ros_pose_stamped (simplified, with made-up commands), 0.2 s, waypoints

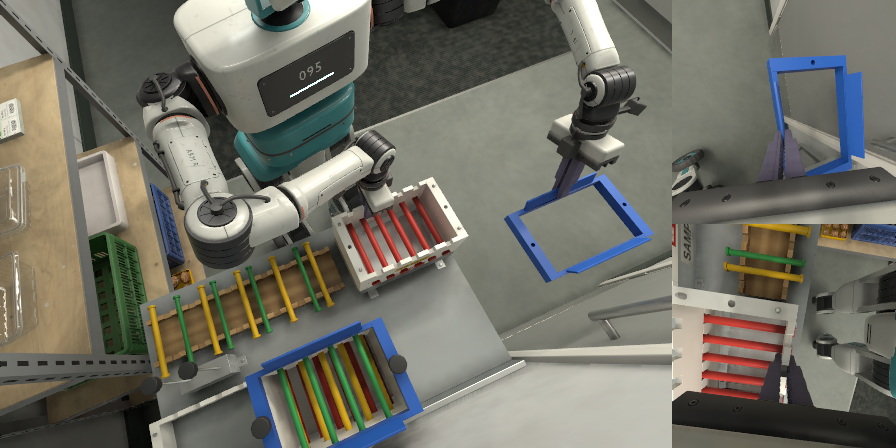R 330 12 132, 0 0 -100, -98 20 0, 10. L 567 398 178, 34 -7 -94, 92 -19 34, 5. Base. Camera 589 -220 912, -33 18 -93, 56 82 -4
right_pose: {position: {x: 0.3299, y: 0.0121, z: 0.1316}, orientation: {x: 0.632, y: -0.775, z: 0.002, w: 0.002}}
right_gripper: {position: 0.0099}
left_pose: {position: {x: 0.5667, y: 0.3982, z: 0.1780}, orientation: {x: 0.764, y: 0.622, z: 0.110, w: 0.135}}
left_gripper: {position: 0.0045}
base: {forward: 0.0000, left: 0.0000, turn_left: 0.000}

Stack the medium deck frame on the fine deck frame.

right_pose: {position: {x: 0.3313, y: 0.0109, z: 0.1296}, orientation: {x: 0.633, y: -0.774, z: 0.006, w: -0.004}}
right_gripper: {position: 0.0201}
left_pose: {position: {x: 0.5669, y: 0.3980, z: 0.1790}, orientation: {x: 0.763, y: 0.621, z: 0.113, w: 0.138}}
left_gripper: {position: 0.0000}
base: {forward: 0.0002, left: -0.0001, turn_left: 0.000}
